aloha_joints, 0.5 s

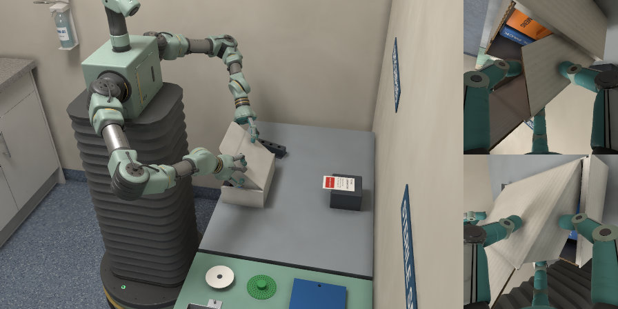R joints 68 56 -95 118 -122 30 9, 465 -108 140, 32 69 -65, -49 -46 -74, 55, tips 0 -36 147, 31 17 146, -31 18 147. L joints 67 53 -94 119 -129 33 136, 465 88 140, 33 -69 -65, 45 72 -54, 55, tips 0 35 147, 31 -18 147, -30 -20 147. Torso joints 438. Base. Camera 825 -1433 1191, -23 78 -58, 97 25 -4
[1.167, 0.930, -1.640, 2.081, -2.258, 0.569, 2.370, 0.39, 0.000, 0.035, 0.147, 0.031, -0.018, 0.147, -0.030, -0.020, 0.147, 1.181, 0.976, -1.655, 2.067, -2.133, 0.530, 0.157, 0.39, 0.000, -0.036, 0.147, 0.031, 0.017, 0.146, -0.031, 0.018, 0.147, 0.438, 0.000, 0.000, 0.000]

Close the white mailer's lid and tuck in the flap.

[1.351, 1.019, -1.574, 2.042, -1.724, 0.768, 2.295, 0.39, 0.000, 0.036, 0.147, 0.031, -0.018, 0.147, -0.031, -0.018, 0.147, 1.359, 1.065, -1.588, 2.011, -1.609, 0.765, 0.060, 0.39, 0.000, -0.036, 0.147, 0.031, 0.017, 0.147, -0.032, 0.018, 0.147, 0.438, 0.000, 0.000, 0.000]
